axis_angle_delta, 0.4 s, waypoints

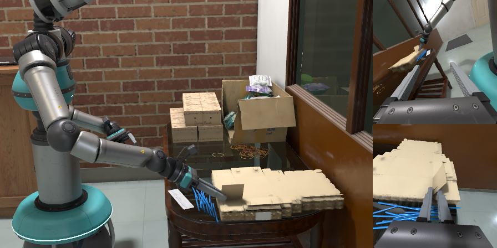R 559 -319 544, 85 -3 -53, -4 -100 1, 12. L 238 117 546, 32 -94 -7, -88 -27 -38, 80. Camera 394 -1491 1144, 5 95 -30, 100 -6 -2

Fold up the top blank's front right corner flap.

right position: -0.1 0.2 0.0; rotation: -0.42 -0.04 0.91 0.1; gripper: 0.0
